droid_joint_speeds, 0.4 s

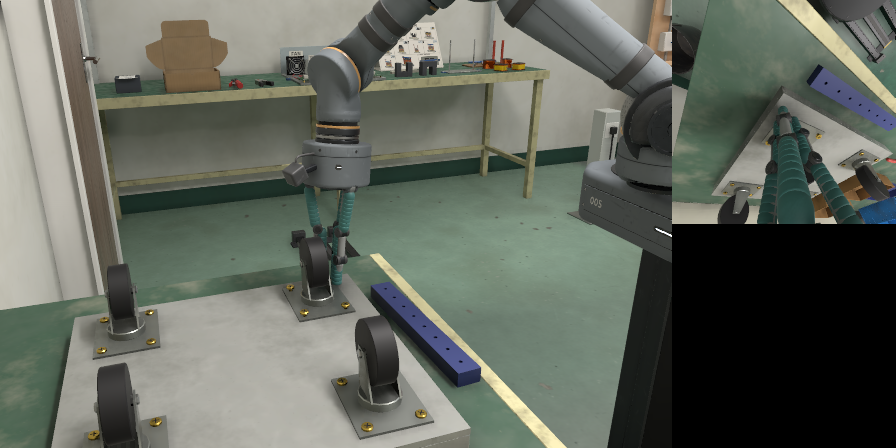R joints -41 80 44 89 -2 55 42, 537 -126 827, 10 12 -99, -97 23 -8, 15. Torso joints 695. Base. Camera 754 651 1215, -26 -90 -36, -96 29 -2

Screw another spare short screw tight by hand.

[-0.30, 0.28, 0.00, 0.01, 0.04, -0.18, 0.95, 1.00, 0.005, 0.000, 0.000, 0.000]
